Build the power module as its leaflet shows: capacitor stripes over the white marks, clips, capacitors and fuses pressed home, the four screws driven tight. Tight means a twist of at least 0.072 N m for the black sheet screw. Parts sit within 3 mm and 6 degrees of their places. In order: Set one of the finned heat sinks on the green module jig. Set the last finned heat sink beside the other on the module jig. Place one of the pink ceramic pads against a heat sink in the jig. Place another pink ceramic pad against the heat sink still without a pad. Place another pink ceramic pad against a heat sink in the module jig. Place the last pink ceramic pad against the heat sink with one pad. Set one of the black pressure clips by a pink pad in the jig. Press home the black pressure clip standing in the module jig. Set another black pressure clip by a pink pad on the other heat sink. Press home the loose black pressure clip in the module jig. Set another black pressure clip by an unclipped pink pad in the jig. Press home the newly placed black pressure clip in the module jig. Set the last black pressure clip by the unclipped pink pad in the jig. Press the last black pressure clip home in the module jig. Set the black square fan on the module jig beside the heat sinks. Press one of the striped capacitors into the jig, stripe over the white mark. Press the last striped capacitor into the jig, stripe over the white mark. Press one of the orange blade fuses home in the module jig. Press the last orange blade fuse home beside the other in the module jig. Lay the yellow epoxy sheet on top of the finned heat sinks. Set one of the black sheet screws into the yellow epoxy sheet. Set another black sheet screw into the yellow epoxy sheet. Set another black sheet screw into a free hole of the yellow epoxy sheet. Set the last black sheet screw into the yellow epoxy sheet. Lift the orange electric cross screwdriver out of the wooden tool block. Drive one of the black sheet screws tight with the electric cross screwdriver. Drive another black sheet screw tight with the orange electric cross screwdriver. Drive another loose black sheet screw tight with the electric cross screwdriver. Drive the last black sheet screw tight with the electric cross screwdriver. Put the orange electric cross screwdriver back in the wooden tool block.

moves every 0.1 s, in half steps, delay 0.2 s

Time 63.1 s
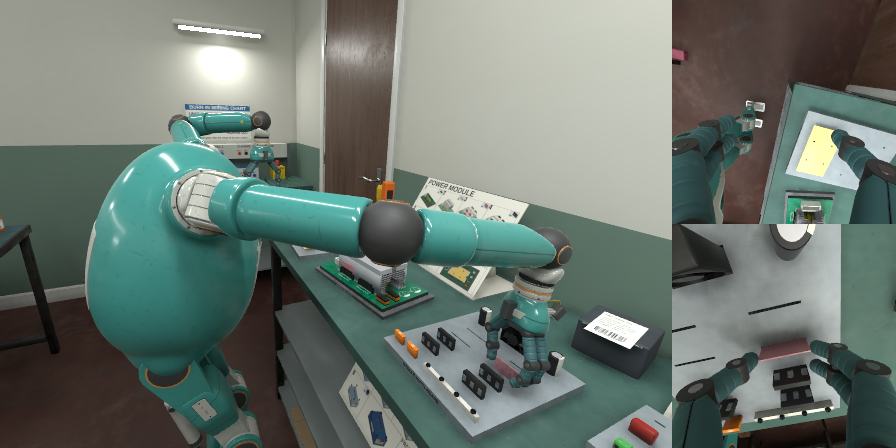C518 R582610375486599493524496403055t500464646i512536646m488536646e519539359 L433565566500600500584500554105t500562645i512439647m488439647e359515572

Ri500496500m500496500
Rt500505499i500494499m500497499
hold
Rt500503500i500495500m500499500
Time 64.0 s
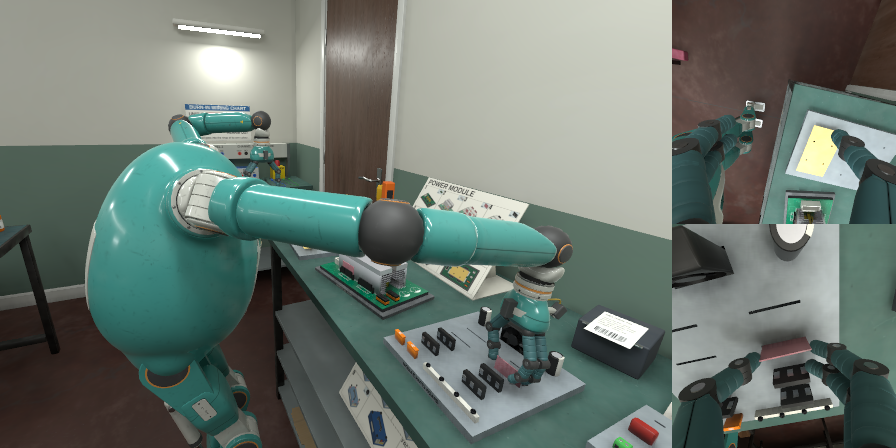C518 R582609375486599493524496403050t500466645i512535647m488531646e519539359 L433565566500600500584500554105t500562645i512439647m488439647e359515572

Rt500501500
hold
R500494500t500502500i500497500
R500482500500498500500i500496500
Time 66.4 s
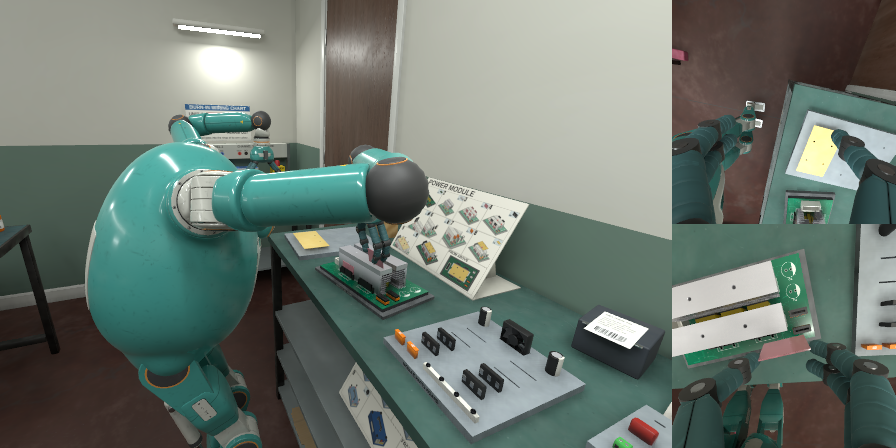C518 R525583447515599508539502408052t500465646i512535647m488532647e522526368 L433565567500600500584500554105t500562645i512439647m488439647e359516572

R491560510
R497556503
R500540500
R500518500
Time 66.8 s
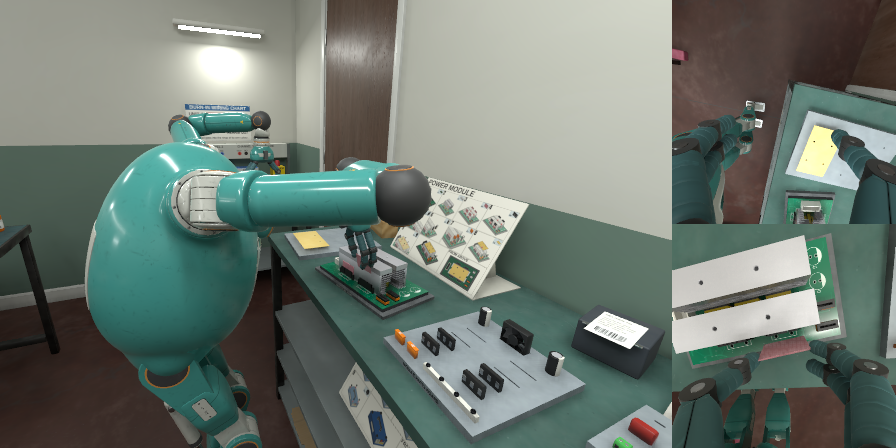C518 R519592454516598509540502409052t500465646i512535647m488532647e525530375 L433566567500600500584500554105t500562645i512439647m488439647e359516572

hold
hold
R505504504505504491500
R510510509510506486500
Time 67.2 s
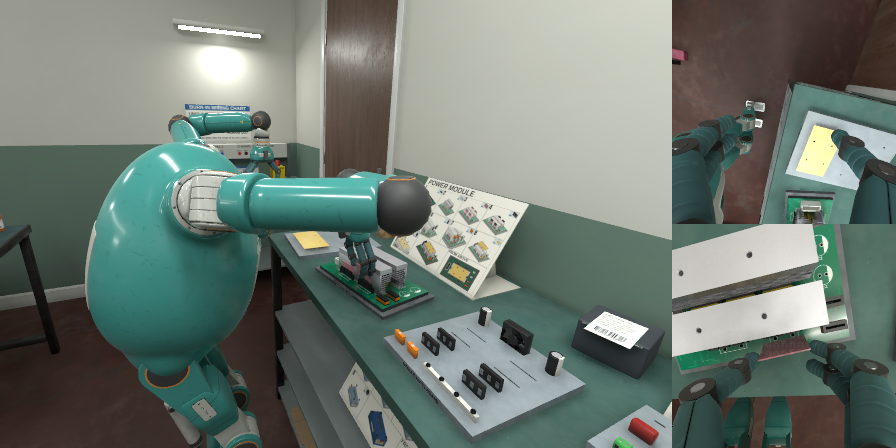C518 R519598454516598510541502409052t500465646i512535647m488532647e526533375 L433565566500600500584500554105t500562645i512439647m488439647e359516572

R508512507507504492500
R505512504
R503512503501500498500
R501512502
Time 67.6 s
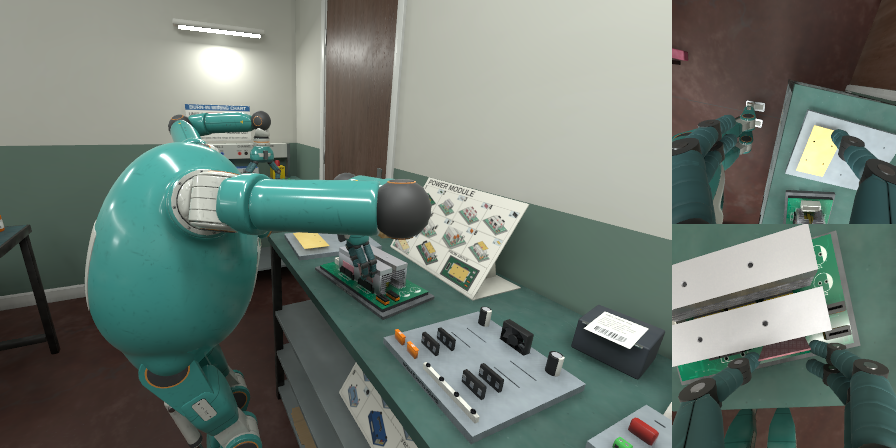C518 R521599455523596513538504408052t500465646i512535647m488532647e526535375 L433565566500600500584500554105t500562645i512439647m488439647e359516572

R500512500
R501514498
R502514499
R502512501
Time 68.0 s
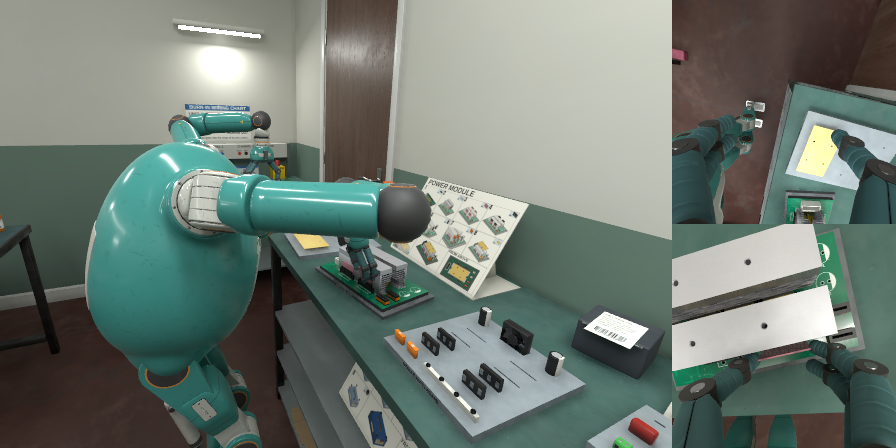C518 R521602456523596514538504408052t500465646i512535647m488532647e526537375 L433565567500600500584500554105t500562645i512439647m488439647e359516572

hold
Rm500501500
hold
hold
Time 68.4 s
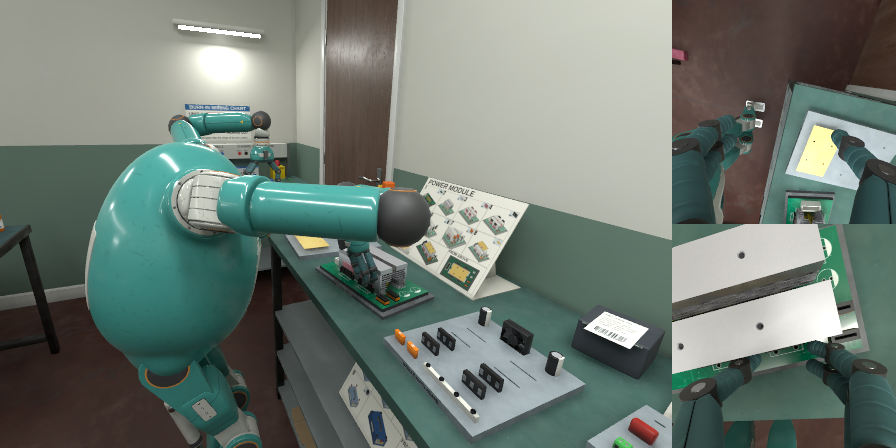C518 R522604455523596514538504408050t500466646i512533647m488532647e526538375 L433566566500600500584500554105t500562645i512439647m488439647e359516572

Rt500495500i500505500m500505500
Rm500505500
hold
hold
hold
